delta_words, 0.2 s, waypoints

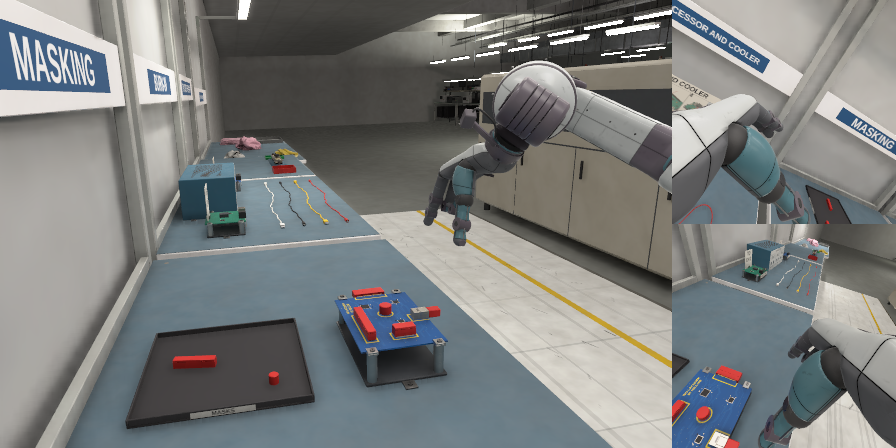R 192 243 869, -30 95 -7, -20 1 98, 82, tips 21 -12 152, 22 128 153, 9 55 93. L 248 77 249, -59 34 73, 81 26 53, 119, tips 21 14 152, 30 -130 154, 6 -130 154. Base. Camera 434, -1 26 97, 100 3 0

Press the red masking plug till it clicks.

R right 1 up 6 away 6 tipaway 0 open 3t500498499i500502499m499500499 L right 0 tipaway 0 B501500500
